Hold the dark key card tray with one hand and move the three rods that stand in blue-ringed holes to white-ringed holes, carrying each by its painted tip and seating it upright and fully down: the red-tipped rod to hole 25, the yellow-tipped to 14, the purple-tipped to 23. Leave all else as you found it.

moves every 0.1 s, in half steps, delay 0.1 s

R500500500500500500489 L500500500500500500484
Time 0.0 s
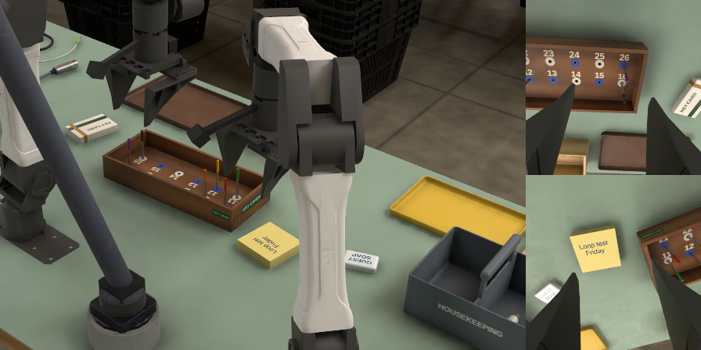C533 R506688529501600497421503562075 L451687578499600499423500564075

R496504509507500506500 L511500494504492499500
R489510522519498514478 L532500484509482496472
R485514532528498520500 L546500477514474493500
R486514536532498523489 L549500474516472491485
R486516538534498524500 L549504474516470491500
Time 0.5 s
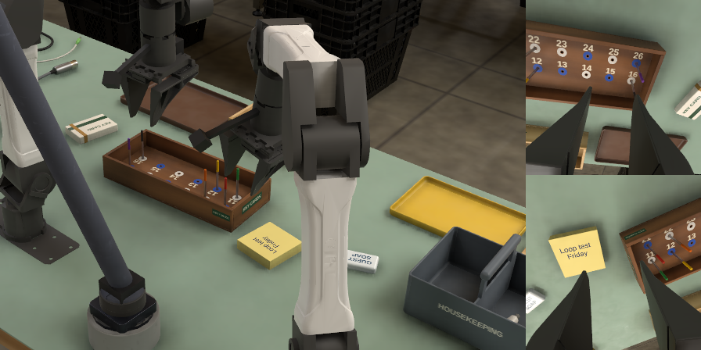C533 R504690533491599510422487561043 L458687575502600506415499553032

R486516536532498521492 L548510475516470493491
R484518536530498521500 L550518476513470495500
R484518536530498521500 L552524474513472495500
R483524541528498520500 L556532469511476494500
R479532551525498518500 L559540463509482496500
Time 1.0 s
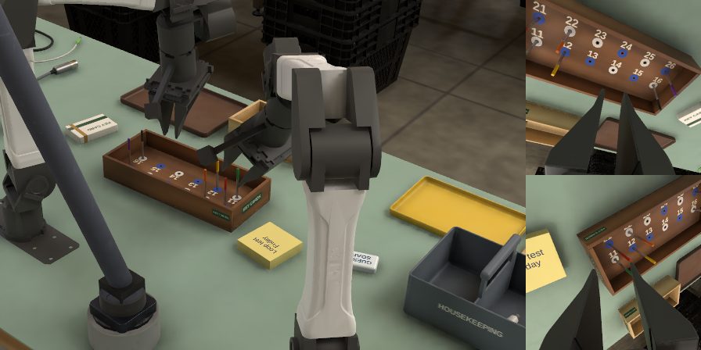C533 R499696542472590535427457553034 L470691568505598519405499530019

R485528544516498512500 L545534471506488499500
R493520523 L524520485
L507506495
hold
hold
R524516520494496499500
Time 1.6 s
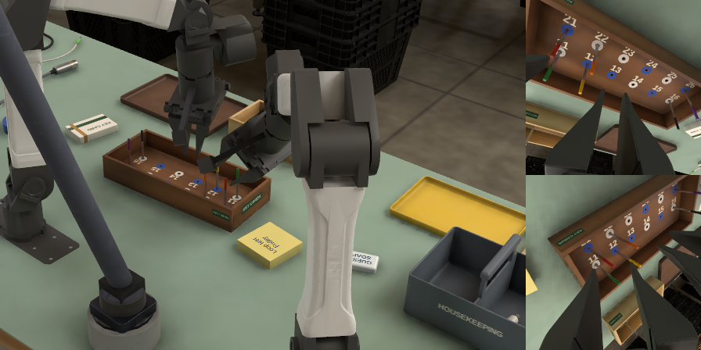C533 R497699549466584543429447547034 L478696563505597522403500523019

R545526536490494498500
R559534547490492498500
R555534540490492498500
R546534534492494498500
R535536526496494501497 L507502497
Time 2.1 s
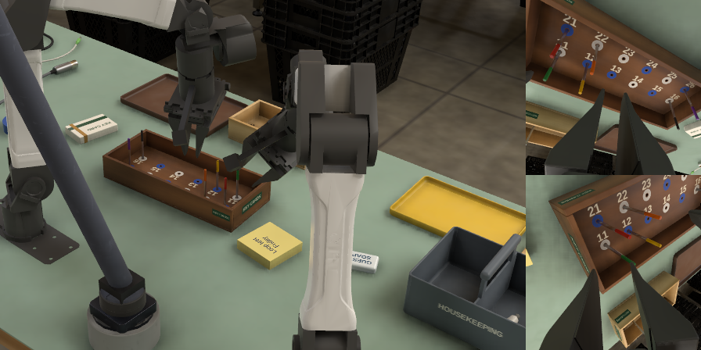C533 R506705557466587536426452547034 L478696563505597522403500523019

R522538513498496502500 L532506482498498500500
R510540508498498500497 L562508466496496499500
R503538505 L573512462497494497500
R505534503500500500497 L566516467
R502524500 L541512480498496500500
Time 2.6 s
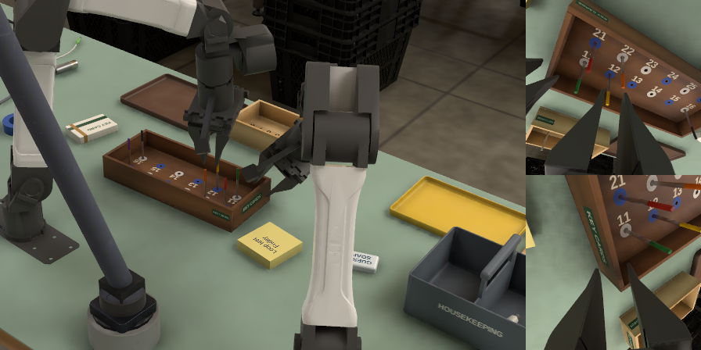C533 R511713561465588533425453546028 L488697558506598520402501521019

R502514500
hold
R503510497500500500497
hold
R503510495496500499497
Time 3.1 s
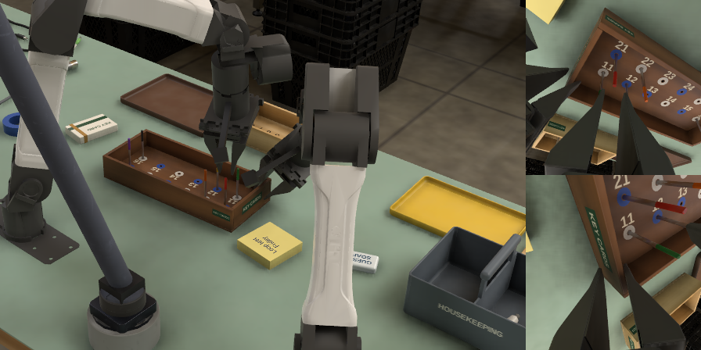C533 R511715562465587534425452546022 L493699556506598520402502520019

hold
R508510491497500497497 L503502497
hold
hold
hold
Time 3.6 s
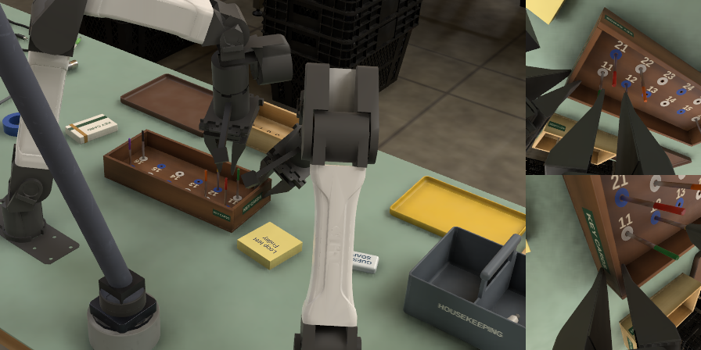C533 R511715562464587534425451545018 L493699556506598520402502520019

hold
hold
L501516496
L501530496498502502500
L499538496
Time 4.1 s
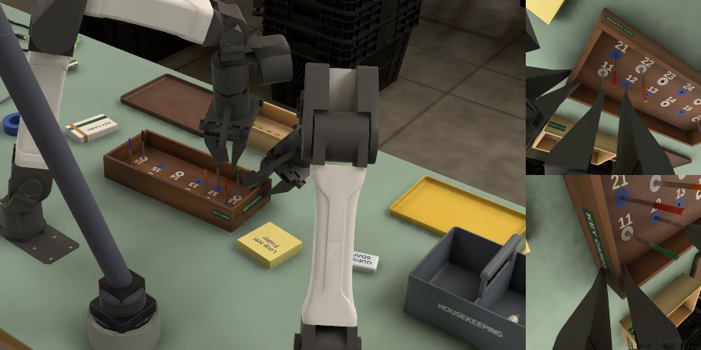C533 R511715562464587534425451545018 L493700556506598520402502520019

L499536494
L498526498
L498518498
hold
hold
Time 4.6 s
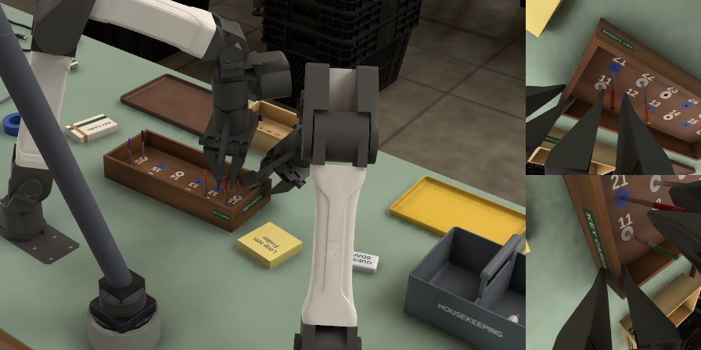C533 R511715562464587534425451545018 L492706555505598519402501520019

hold
L500504498500500500481
hold
hold
hold
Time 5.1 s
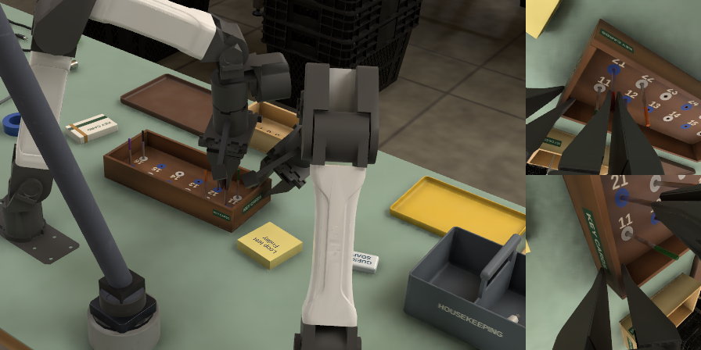C533 R511715562464587534425451545018 L492706555506598520402502520003

L498504498
hold
hold
L500484500500500500500
L500466502
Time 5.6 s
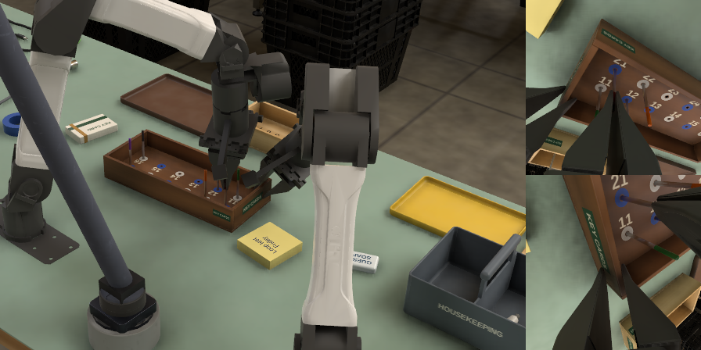C533 R511715562464587534425451545018 L492706555506598519402502520002

L498454510500500498500
L491454523
L472466543
L455480560
L434490562
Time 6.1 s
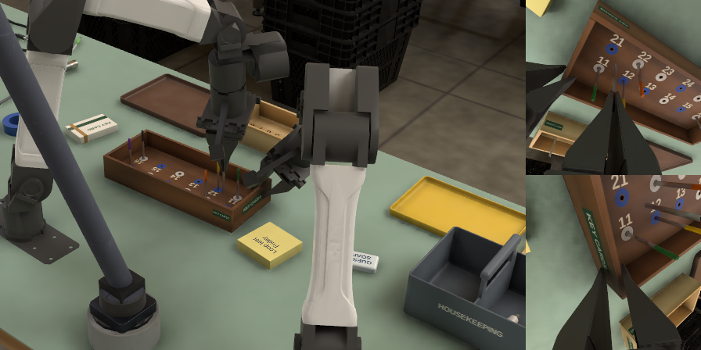C533 R511715562464587534425451545018 L490698560506598520402502520002

L421496555
L418498548
L421500547500502498500
L418502540501502496500
L420506528501500496500
